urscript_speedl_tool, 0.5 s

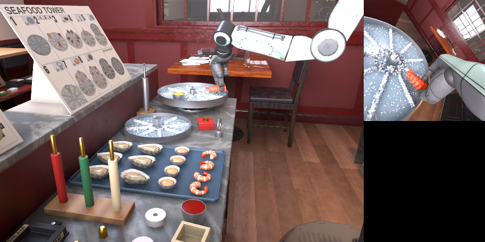R 164 309 1220, 17 98 3, -10 -1 99, 17, tips 19 29 148, 21 79 151, 8 53 81, -13 50 72. Base. Camera 404, 0 36 93, 100 0 0

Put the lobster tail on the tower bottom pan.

speedl(in_tool([0.004, 0.001, 0.033, 0.01, 0.00, 0.03]), a=5)
rq_move(250)
set_thumb([-0.001, -0.002, 0.000])
set_index([-0.001, 0.002, 0.000])
set_middle([0.000, 0.000, 0.000])
set_ring([0.000, 0.001, 0.003])
set_base([0.000, 0.000, 0.000])
